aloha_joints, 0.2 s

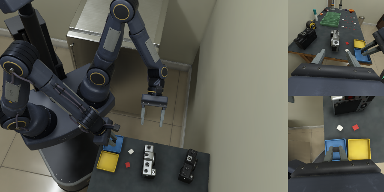R joints -79 40 -38 121 33 18 150, 338 95 900, 29 31 -91, 73 -68 0, 20. L joints 42 0 1 133 67 49 43, 383 262 975, 66 -56 -50, -64 -77 0, 70. Torso joints 471. Camera 718 -111 2012, -38 35 -86, 57 82 8
[0.735, 0.006, 0.023, 2.319, 1.172, 0.859, 0.754, 0.64, -1.378, 0.703, -0.655, 2.111, 0.580, 0.307, 2.613, 0.18, 0.471]

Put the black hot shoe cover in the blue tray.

[0.734, 0.006, 0.024, 2.319, 1.173, 0.858, 0.753, 0.64, -1.345, 0.716, -0.620, 2.119, 0.596, 0.274, 2.594, 0.00, 0.471]
